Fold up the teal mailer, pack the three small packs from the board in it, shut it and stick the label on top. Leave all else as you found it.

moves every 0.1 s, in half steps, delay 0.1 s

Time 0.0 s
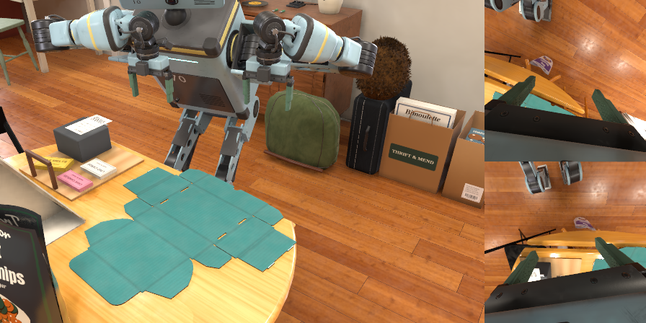C531 R433634568500600500592500462110e358590585 L519627539501600500593499462110e584603565

hold
R500494500e501504498 L500494500
R500480500e505506495 L499480502e499488496
R500464500e508502494 L499464502e496484491
R499460502e507496496 L500460500499500502500e494484490
R499468502e506494500 L500468500e496488491
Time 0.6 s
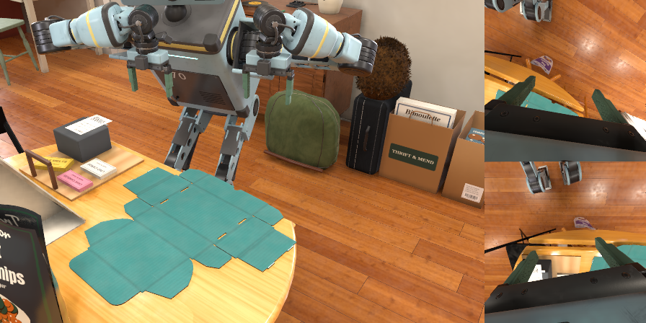C531 R433627568500600500592500462110e359590584 L519620539500600499593499462110e583599563

R500478500e506494500 L500480500e496492491
R501480498e506492502 L500480500e496488493
R500478500e504488501 L500476500e499480496
R500474500e506488500 L500472500e498470499
R500478500e506496500 L501480498e501466504
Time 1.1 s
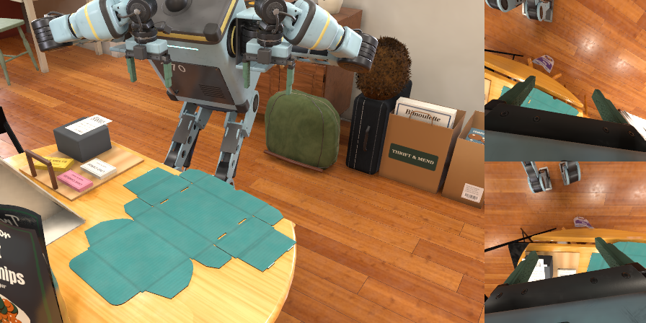C531 R433620568500600500592500462110e360588584 L519613539500600499593499462110e582595562

Re505506497 L499492498501500498500e501478502
Le500492500
R498502499
hold
hold
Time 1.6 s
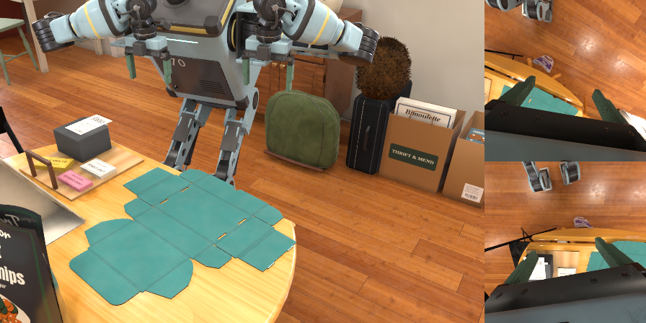C531 R433619568500600500592500462110e361588584 L518612539501600499593499462110e582592563

hold
B500502499
B501505498
B501509497
L502502499 B502512496
B502514495
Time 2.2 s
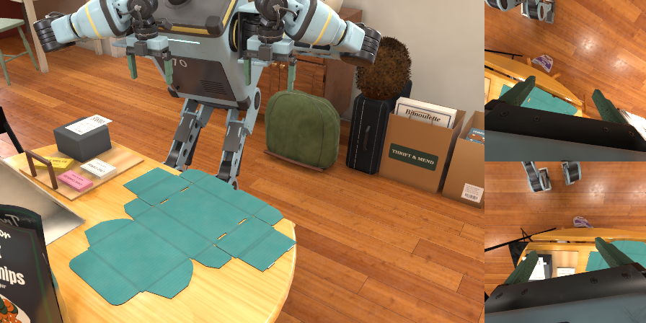C531 R435619566500600500592500461110e363588583 L520612536501600499592499461110e584592560

B502517494
B503520494
B504523493
B504525492
B504527490
